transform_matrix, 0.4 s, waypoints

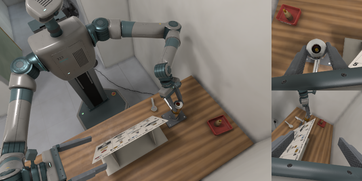R 693 -136 445, 12 87 -47, 96 2 28, 128. L 674 346 188, 50 9 -86, 17 -98 0, 54. Base. Camera 905 -41 1078, -45 25 -86, 59 81 -8
right matrix: -0.252 0.961 0.116 0.693 0.484 0.022 0.875 -0.136 0.838 0.276 -0.470 0.445; gripper: 0.128
left matrix: 0.846 0.173 0.505 0.674 0.150 -0.985 0.087 0.346 0.512 0.002 -0.859 0.188; gripper: 0.054
base: 0.000 0.000 0.000

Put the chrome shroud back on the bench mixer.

right matrix: -0.252 0.961 0.116 0.693 0.483 0.021 0.875 -0.136 0.838 0.277 -0.469 0.445
left matrix: 0.845 0.173 0.505 0.673 0.150 -0.985 0.087 0.345 0.513 0.003 -0.859 0.180; gripper: 0.044
